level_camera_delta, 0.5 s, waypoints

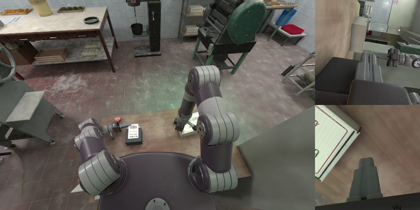R 152 769 338, 0 100 0, -41 0 -91, 0. L -221 838 411, 96 0 27, 1 -100 -1, 0. Base. Head 0 54. Camera 915, 0 81 58, 100 0 0

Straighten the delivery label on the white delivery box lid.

R506500502500495500500 L499493501 B500500500 E499500
